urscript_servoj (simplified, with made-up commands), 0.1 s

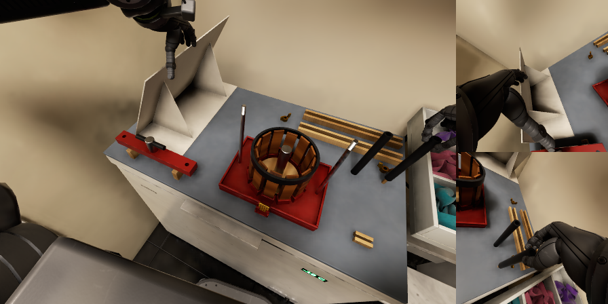R joints 114 71 -113 99 104 -52 -11, 540 -322 202, 0 0 -100, 82 58 0, 13, tips 13 25 104, 20 49 105, 6 51 106, -8 35 49, -18 34 45. L joints 136 59 -117 117 83 -73 63, 504 240 313, 2 1 -100, -100 -9 -2, 81, tips 13 26 94, 18 -104 94, 4 -105 96, -11 -105 92, -24 -101 75. Torso joints 733. Base. Head 17 52. Camera 126 21 546, 58 18 -79, 29 -96 0
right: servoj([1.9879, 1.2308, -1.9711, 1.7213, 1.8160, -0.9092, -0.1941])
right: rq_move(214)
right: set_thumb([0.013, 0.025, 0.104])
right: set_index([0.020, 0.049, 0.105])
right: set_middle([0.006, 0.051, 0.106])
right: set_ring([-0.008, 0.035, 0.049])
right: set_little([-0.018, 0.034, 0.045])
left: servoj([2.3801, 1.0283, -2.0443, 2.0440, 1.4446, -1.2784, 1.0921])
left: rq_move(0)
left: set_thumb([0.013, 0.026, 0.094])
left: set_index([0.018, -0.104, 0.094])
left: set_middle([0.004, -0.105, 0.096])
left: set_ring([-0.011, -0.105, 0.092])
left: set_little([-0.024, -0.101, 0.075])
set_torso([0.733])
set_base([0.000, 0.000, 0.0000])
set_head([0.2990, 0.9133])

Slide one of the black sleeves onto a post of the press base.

right: servoj([2.0632, 1.2240, -1.9221, 1.7740, 1.8104, -1.0084, -0.1020])
right: rq_move(255)
right: set_thumb([0.014, 0.034, 0.102])
right: set_index([0.019, 0.045, 0.104])
right: set_middle([0.005, 0.045, 0.104])
right: set_ring([-0.008, 0.036, 0.047])
right: set_little([-0.018, 0.035, 0.044])
left: servoj([2.3803, 1.0297, -2.0445, 2.0452, 1.4441, -1.2783, 1.0922])
left: set_thumb([0.013, 0.027, 0.094])
set_base([0.000, 0.000, 0.0003])
set_head([0.2971, 0.9133])
